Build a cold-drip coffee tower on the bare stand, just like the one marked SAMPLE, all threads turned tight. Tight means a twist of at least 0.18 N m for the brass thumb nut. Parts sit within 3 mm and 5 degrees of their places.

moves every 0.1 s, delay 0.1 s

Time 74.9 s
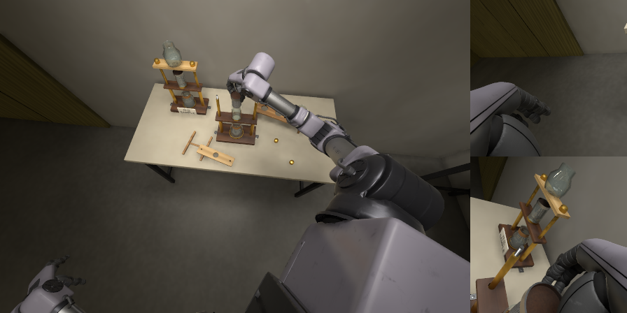C567 R500644388500600500437500578051t515513624i523579626m505579626r487572622l466573609e577624322 L349682214500600500581500441096t515512623i526395624m505394625r484394622l460398603e443637170

R500501501
R500503501
R500506500
R500507500
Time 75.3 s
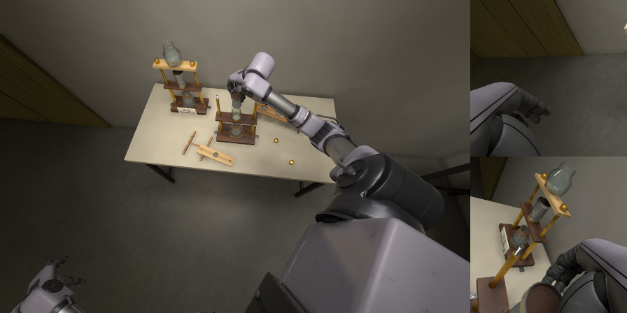C567 R500645388500600500437500578051t515513624i523579626m505579626r487572622l466573609e577624322 L349682213500600500581500441096t515512623i526395624m505394625r484394622l460398603e443637170

R500508500
R500509500500500501500
R500513500
R500517500
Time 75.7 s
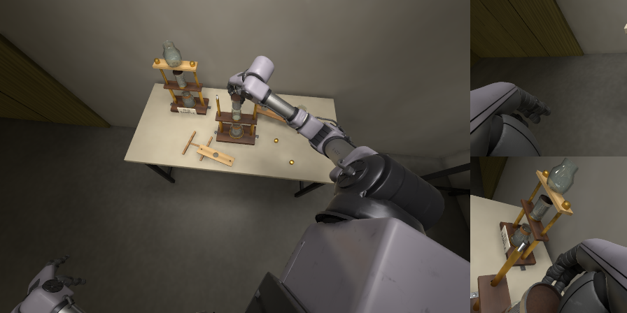C567 R500648388500600500437500578051t515513624i523579626m505579626r487572622l466573609e577625321 L349682213500600500581500441096t515512623i526395624m505394625r484394622l460398603e443637170

R499520500
R500520500
R501519500
R501516500
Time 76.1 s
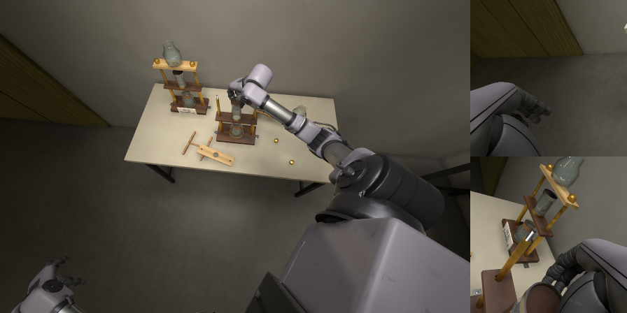C567 R500655388500600500437500578051t515513624i523579626m505579626r487572622l466573609e576628318 L349682213500600500581500441096t515512623i526395624m505394625r484394622l460398603e443637170

R500512500
R499508500
R500505500
R500501500
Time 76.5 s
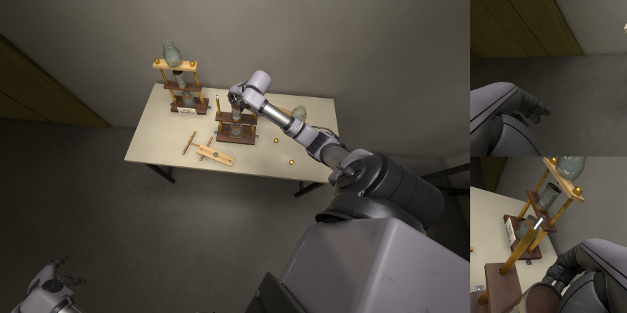C567 R500661388500600500437500578051t515513624i523579626m505579626r487572622l466573609e575630316 L349682213500600500581500441096t515512623i526395624m505394625r484394622l460398603e443637170

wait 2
Rt500505500i500497500
Rt500502500i500499500m500499500
R500499500t500499500i500501500m500501500
Rr500501500l500501500
R500499500t500499500i500501500m500501500r500502500l500502500
R500497500t500499500i500501500m500501500
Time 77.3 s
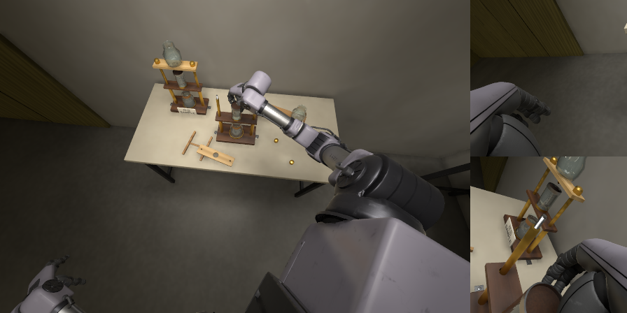C567 R500661388500600500437500578054t515511625i524581626m505580626r487573622l466574609e575630316 L349682213500600500581500441096t515512623i526395624m505394625r484394622l460398603e443637170

R500488498500501500500t500497500i500503500m500503500r500504500l499504500
R499478494500503500500t500494500i501506500m500507500r499508500l499507500
R497471480500507500500t500492500i501509500m500510500r499513500l497514499
R495470465500511501500t501493500i501508500m500509500r499514500l497513499
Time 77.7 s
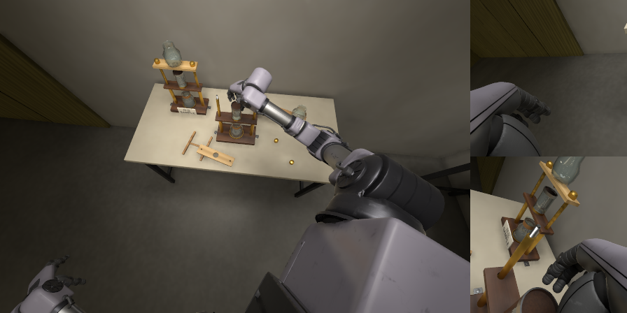C567 R500655386500600500440500580063t514507625i524585626m505585626r486579622l465580610e576629317 L349682214500600500581500441096t515512623i526395624m505394625r484394622l460398603e443637170

R493472454500514501500r499510499
R490478451500516501500
R484495453499517501500
R480516459499517501500
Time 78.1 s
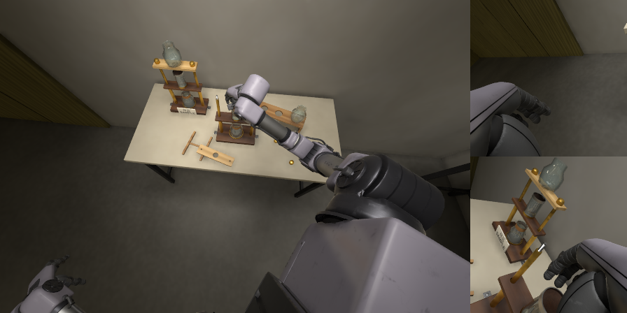C567 R497644368497600501457498590075t515501625i525592626m505592626r485592621l463591608e570636309 L349682214500600500581500441096t515512623i526395624m505394625r484394622l460398603e443637170

R478536470499517500500
R479548482499518500500
R479553490499518500500
R479554492500518501500
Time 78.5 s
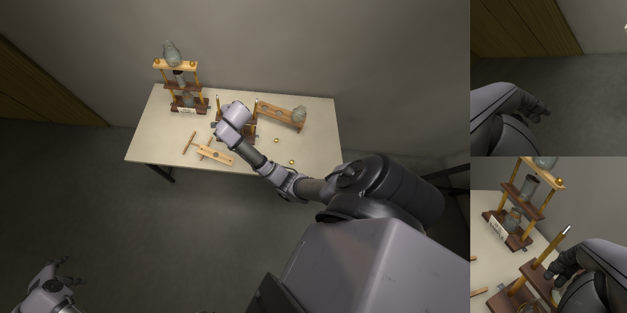C567 R488659358496600501481499598076t515501625i525592626m505592626r485592621l463591608e549648285 L349682213500600500581500441096t515512623i526395624m505394625r484394622l460398603e443637170

R479554492500517501500
R480555491500518501500
R479555492500518501500
R479555492500517501500
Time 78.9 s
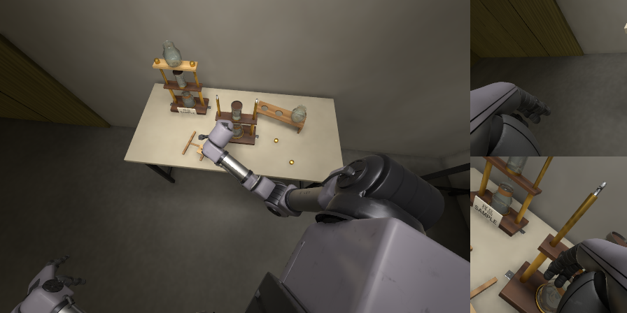C567 R480681354495600501507499600076t515501625i525592626m505592626r485592621l463591608e539649273 L349682213500600500581500441096t515512623i526395624m505394625r484394622l460398603e443637170

R480553493500516502500
R481553493500515502500
R483548494500513501500
R485542494500511501500
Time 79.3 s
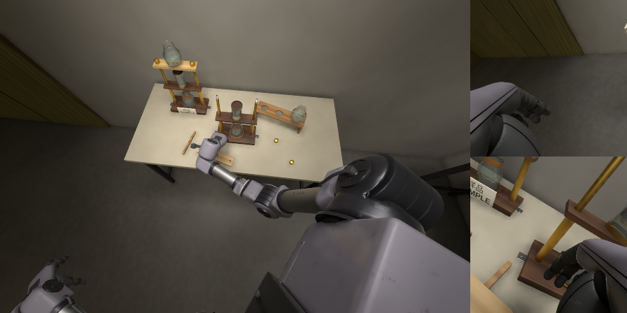C567 R472703351494600502529500596076t515501625i525592626m505592626r485592621l463591608e529646272 L349682213500600500581500441096t515512623i526395624m505394625r484394622l460398603e443637170

R491534496500507501500
R496527498500504501500
R499516500
hold
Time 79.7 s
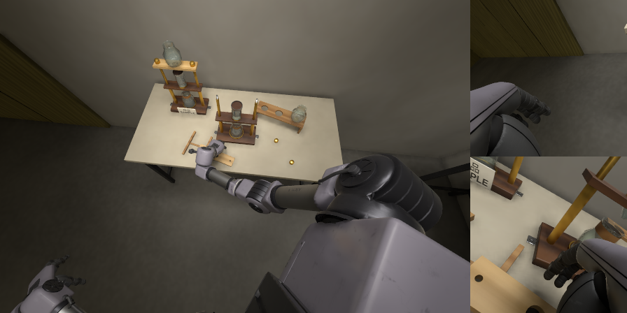C567 R468716350493600503537500593076t515501625i525592626m505592626r485592621l463591608e522643275 L349682213500600500581500441096t515512623i526395624m505394625r484394622l460398603e443637170

hold
hold
R501510501t500501500m500498500r500498500l500499501
R500520502i500501500m500500499
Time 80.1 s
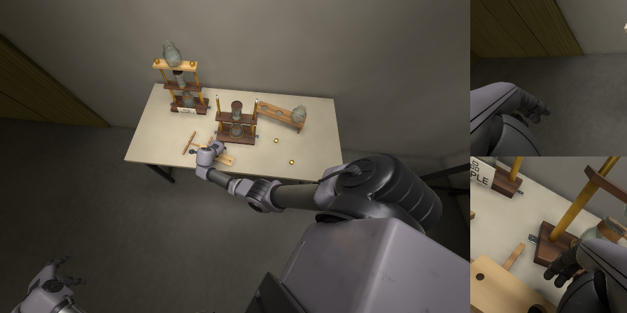C567 R468717350493600503537500593076t515501625i525592626m505592626r485592621l463591608e522643276 L349682213500600500581500441096t515512623i526395624m505394625r484394622l460398603e443637170

R499522502t500508500i500497500m500498499
R499517501t500501500i500500499m500499500
R499510500t500501500i500501500
Rt500498500i500499500
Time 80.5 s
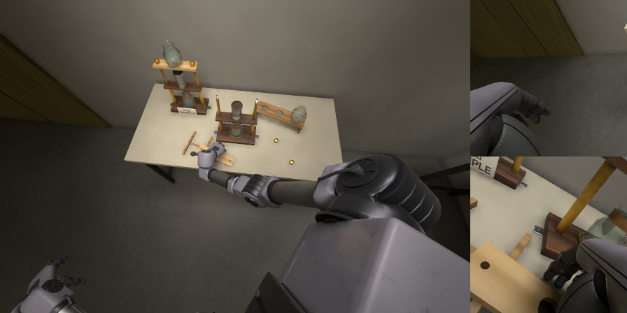C567 R468725351493600502537500593070t515505625i525591625m505590625r485590621l463588609e519641280 L349682213500600500581500441096t515512623i526395624m505394625r484394622l460398603e443637170

Ri500498500
hold
Rt500501500m500498500r500497500l500499500
Rt500504500i500497500m500495500r501494500l501496500
R500501500t500508500i499493500m500492500r501491500l501493500
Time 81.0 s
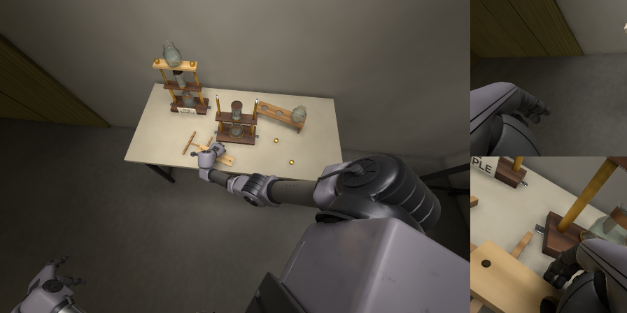C567 R468726351493600503537500593070t515505625i524589625m505589625r485588621l464586610e518640280 L349682213500600500581500441096t515512623i526395624m505394625r484394622l460398603e443637170

Rt500510500i499490500m500490500r501494500l501494499
Rt500503500i500495500m500495500r500495500
Rt500498500i500495500m500499500r500496500l500501499
Rt500512499i500494500m500497500r500495500l500499500
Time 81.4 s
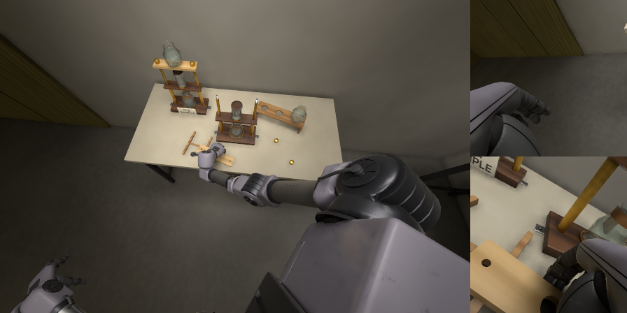C567 R468726351493600503537500593056t515510625i524582625m505581625r486581621l465578609e518640280 L349682213500600500581500441096t515512623i526395624m505394625r484394622l460398603e443637170

Rt501528495i499488498m500493498r500498500l500498500
Rt503540490i499483497m500490498r500496500
Rt503535492i499484498m500491498
R500498500t502532493i499482498m500489498r500496500l501497500
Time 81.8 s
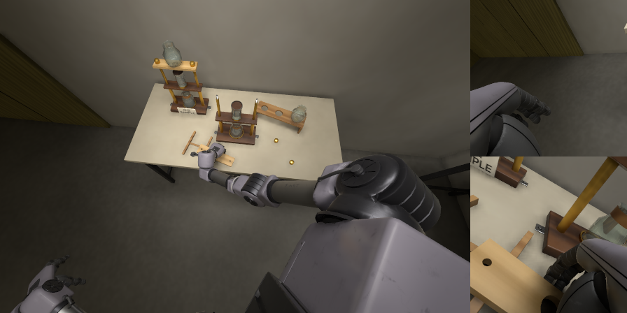C567 R468726351493600503537500593052t515513624i524580625m505581625r486581622l466577609e518640280 L349682213500600500581500441096t515512623i526395624m505394625r484394622l460398603e443637170

R500487500t502528494i499484498m500490498
R501473501500499500500t502523496i499487498m500491499r500497499
R504458505500498500500t502519498i499490499m500493499
R507449508500497499500t501516498i499491499m500494499r500498500
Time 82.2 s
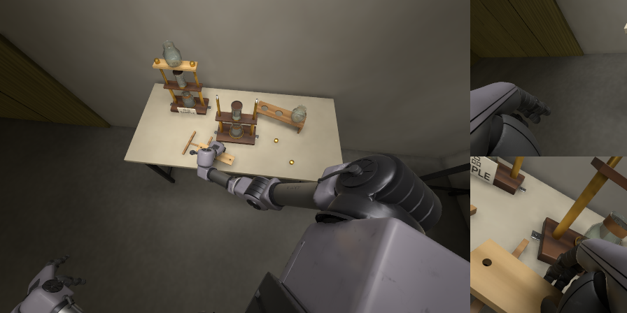C567 R468719351493600502537500593053t515513624i523580626m505580626r486581622l466574609e520642278 L349682213500600500581500441096t515512623i526395624m505394625r484394622l460398603e443637170

R508444510500497498500t501514498i500493499
R508444509500496498500t501513498m500495499
R509443509500496499500t501514498
R510443510500496499500t501518498i499491499m500494499
